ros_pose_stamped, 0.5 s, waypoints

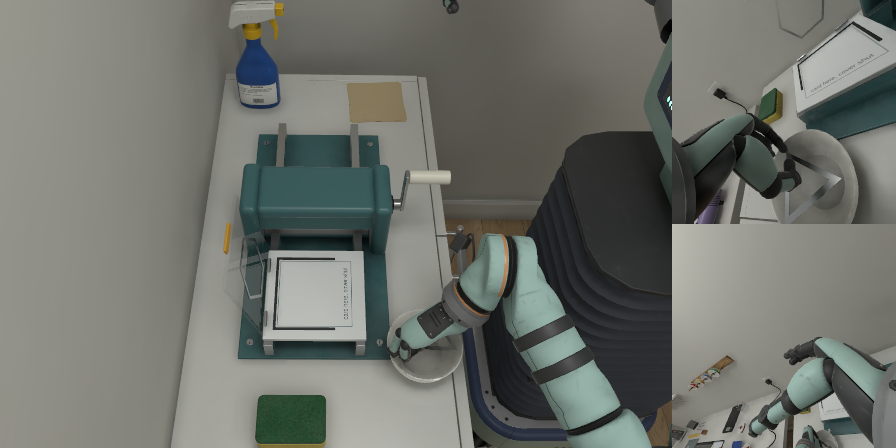R 411 38 497, 10 99 -13, 97 -13 -23, 81, tips 13 -10 103, 18 89 104, 3 90 105. L 459 229 54, 0 0 -100, -89 -46 0, 5, tips 15 -25 91, 15 -49 92, 6 -37 57. Camera 585 547 840, -2 -56 -83, -100 0 2
right_pose: {position: {x: 0.4112, y: 0.0378, z: 0.4970}, orientation: {x: -0.612, y: -0.436, z: -0.436, w: 0.495}}
right_gripper: {position: 0.0806}
right_thumb: {thumb_x: 0.0126, thumb_y: -0.0103, thumb_z: 0.1033}
right_index: {index_x: 0.0178, index_y: 0.0890, index_z: 0.1043}
right_middle: {middle_x: 0.0034, middle_y: 0.0896, middle_z: 0.1053}
left_pose: {position: {x: 0.4588, y: 0.2292, z: 0.0543}, orientation: {x: -0.856, y: 0.517, z: 0.003, w: 0.001}}
left_gripper: {position: 0.0052}
left_thumb: {thumb_x: 0.0146, thumb_y: -0.0253, thumb_z: 0.0906}
left_index: {index_x: 0.0151, index_y: -0.0493, index_z: 0.0918}
left_middle: {middle_x: 0.0056, middle_y: -0.0367, middle_z: 0.0568}

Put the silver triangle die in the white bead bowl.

right_pose: {position: {x: 0.4107, y: 0.0381, z: 0.4973}, orientation: {x: -0.612, y: -0.436, z: -0.437, w: 0.495}}
left_pose: {position: {x: 0.4599, y: 0.2297, z: 0.0474}, orientation: {x: -0.854, y: 0.516, z: -0.036, w: 0.061}}
left_gripper: {position: 0.0000}
left_thumb: {thumb_x: 0.0150, thumb_y: -0.0287, thumb_z: 0.0895}
left_index: {index_x: 0.0159, index_y: -0.0462, index_z: 0.0904}
left_middle: {middle_x: 0.0055, middle_y: -0.0367, middle_z: 0.0573}
